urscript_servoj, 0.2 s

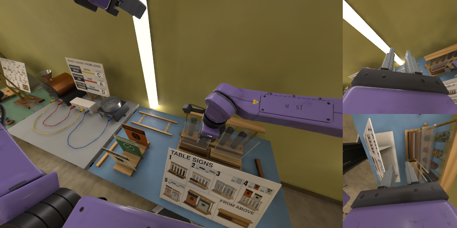R joints 125 35 75 120 87 91 -35, 390 -53 1074, 7 8 -99, 100 -7 7, 30. L joints 138 51 107 108 -60 -108 -132, 448 169 1459, 90 -15 -40, -37 -74 -56, 30. Torso joints 759. Base. Camera 128 17 1475, 67 14 -73, 20 -98 0
servoj([2.1858, 0.6191, 1.3017, 2.0857, 1.5243, 1.5952, -0.6027]) # right
rq_move(173) # right
servoj([2.4098, 0.8934, 1.8688, 1.8816, -1.0486, -1.8841, -2.3094]) # left
rq_move(173) # left
set_torso([0.759])
set_base([0.000, 0.000, 0.0000])

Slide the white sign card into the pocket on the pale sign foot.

servoj([2.1469, 0.4326, 1.3858, 2.0508, 1.5050, 1.4982, -0.3292]) # right
servoj([2.4096, 0.8952, 1.8697, 1.8827, -1.0484, -1.8832, -2.3102]) # left
set_base([0.000, 0.000, -0.0004])
